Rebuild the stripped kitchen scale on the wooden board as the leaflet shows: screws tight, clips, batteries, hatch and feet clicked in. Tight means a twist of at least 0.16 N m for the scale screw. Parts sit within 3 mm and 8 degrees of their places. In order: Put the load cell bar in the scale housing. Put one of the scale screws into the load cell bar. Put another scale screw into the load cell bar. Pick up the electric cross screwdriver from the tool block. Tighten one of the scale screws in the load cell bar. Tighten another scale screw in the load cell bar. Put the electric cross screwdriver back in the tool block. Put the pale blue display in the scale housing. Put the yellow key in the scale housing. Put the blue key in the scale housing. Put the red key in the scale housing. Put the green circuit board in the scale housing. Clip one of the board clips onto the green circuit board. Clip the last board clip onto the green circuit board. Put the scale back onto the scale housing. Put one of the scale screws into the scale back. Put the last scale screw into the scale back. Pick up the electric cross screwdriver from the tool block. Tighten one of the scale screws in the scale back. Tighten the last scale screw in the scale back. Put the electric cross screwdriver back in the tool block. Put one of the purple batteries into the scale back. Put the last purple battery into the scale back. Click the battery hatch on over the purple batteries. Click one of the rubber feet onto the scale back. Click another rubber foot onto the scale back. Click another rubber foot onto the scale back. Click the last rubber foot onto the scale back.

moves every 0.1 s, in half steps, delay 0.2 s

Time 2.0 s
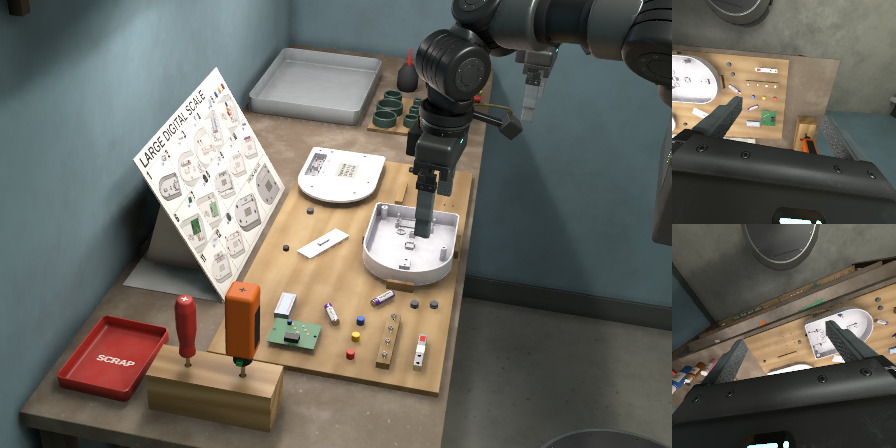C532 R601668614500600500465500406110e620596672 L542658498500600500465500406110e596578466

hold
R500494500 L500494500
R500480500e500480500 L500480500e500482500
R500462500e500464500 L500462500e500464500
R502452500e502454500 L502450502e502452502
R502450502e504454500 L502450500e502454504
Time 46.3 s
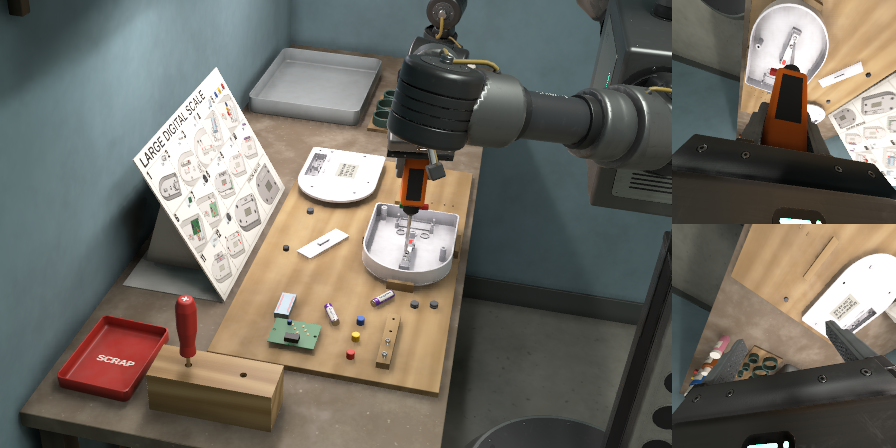C532 R558692671491599511421500439110e592597710 L544686576501587550400500503042e535609482

L502508500
L500508502
L500512502
L500514500
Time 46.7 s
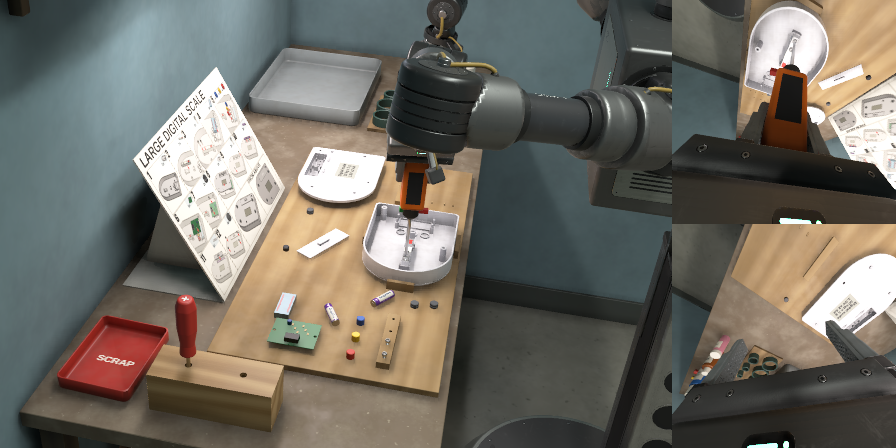C532 R558692671491599511421500439110e592597710 L544687576501587549400500503042e535611483

hold
hold
hold
L498516502
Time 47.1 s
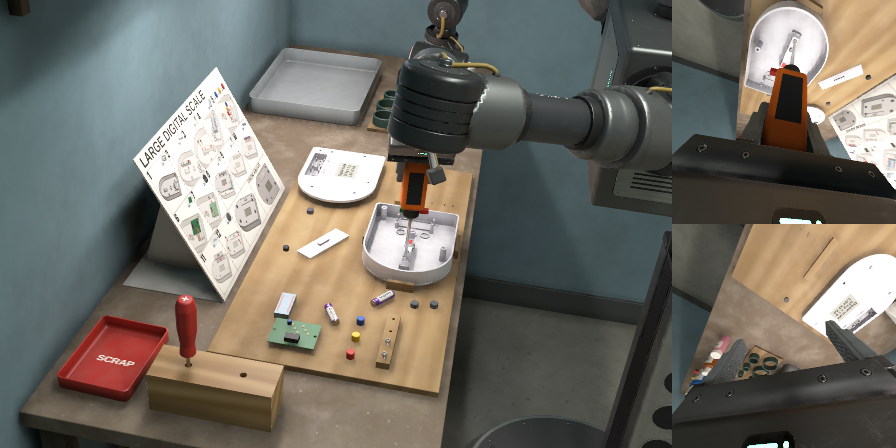C532 R558692671491599511421500439110e591597710 L544687576501587549400499503042e535611483

hold
hold
L500516500
hold
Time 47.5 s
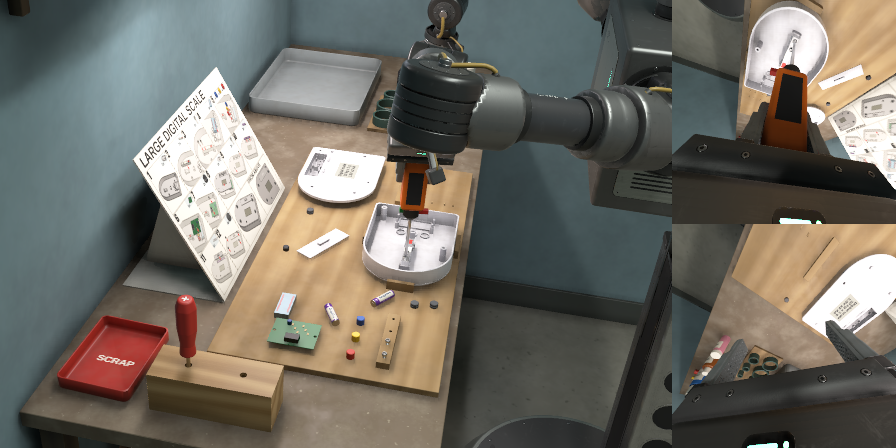C532 R558692671491599511421500439110e591597710 L544688576501587549400500503042e535611483

hold
L498516502
hold
hold
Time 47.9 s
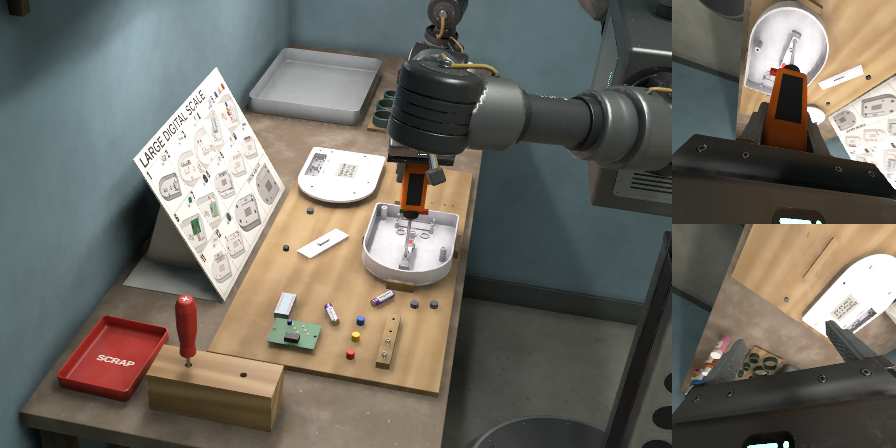C532 R558692671491599511421500439110e592597710 L544688576501587549400499503042e535611483

L500516500
hold
hold
hold
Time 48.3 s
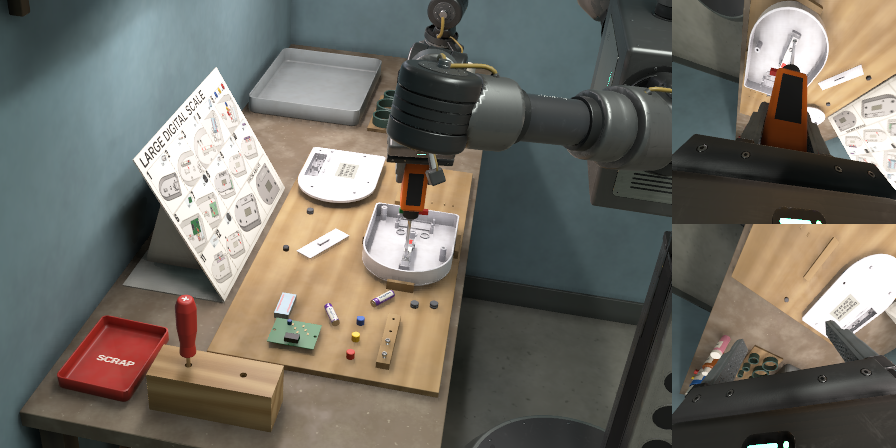C532 R558692671491599511421500439110e592597710 L544688576501587549400500503042e535611483

hold
hold
hold
hold
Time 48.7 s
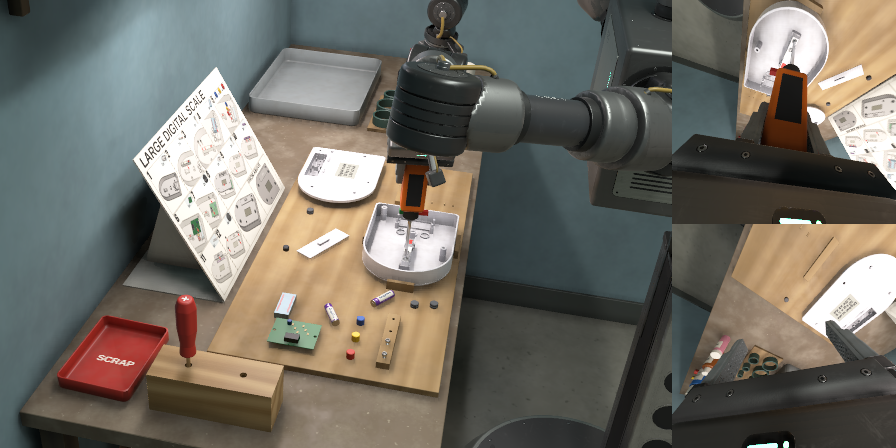C532 R558692671491599511421500439110e592597710 L544688576501587549400499503042e535612482

hold
hold
hold
hold
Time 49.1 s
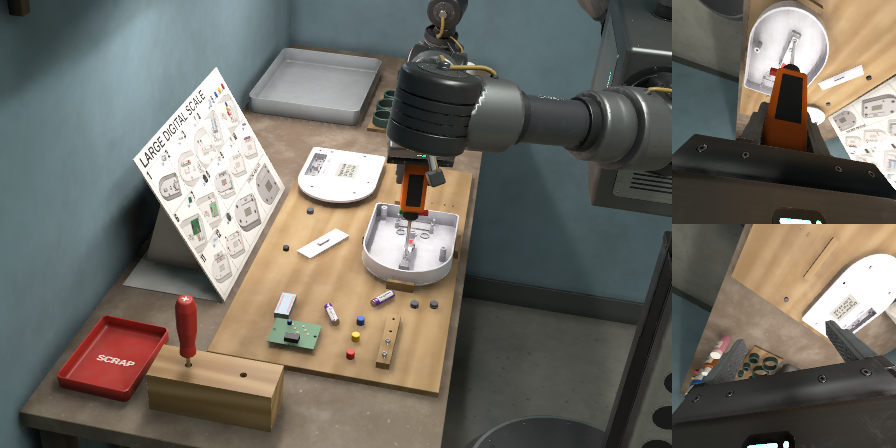C532 R558692671491599511421500439110e592597710 L544688576501587549400499503042e535612483

hold
hold
hold
hold
